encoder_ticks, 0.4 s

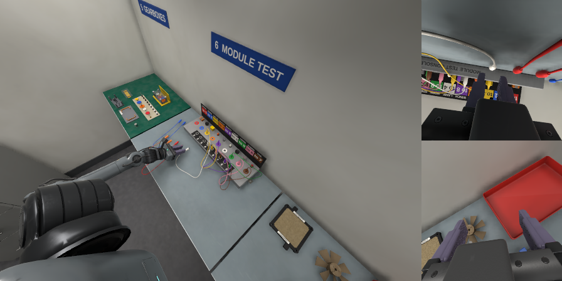R joints -6 -3 20 133 16 -78 -14, 454 -431 223, 68 -30 -67, -41 -91 0, 94. L joints -45 38 23 99 -14 5 -140, 364 534 40, 87 -4 -50, 5 100 0, 25. Torso joints 477. Base. Head 50 55. Camera 206 56 800, 37 45 -82, 77 -64 0
1975,2012,2277,3560,2227,1165,1893,94,1534,2485,2304,3176,1883,2103,453,25,477,0,0,2048,2622,2671

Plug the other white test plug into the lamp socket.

1976,2010,2278,3560,2226,1165,1891,94,1596,2495,2257,3126,1884,2100,444,25,477,0,0,2048,2622,2671
